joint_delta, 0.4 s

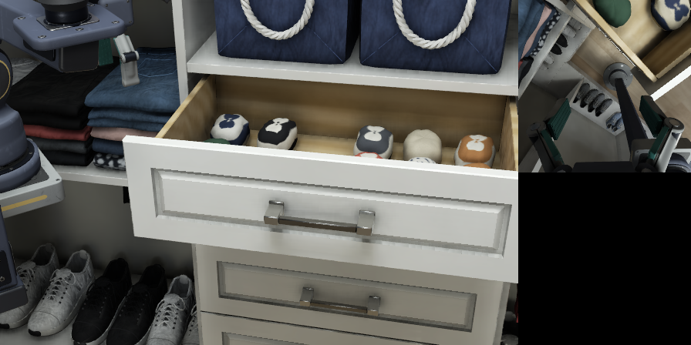R joints -31 6 0 130 0 44 31, 356 147 1025, 0 0 -100, 0 -100 0, 96. Camera -36 -956 1486, 44 75 -49, 85 -52 -2

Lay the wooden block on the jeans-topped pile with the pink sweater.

R523503489500505476442488
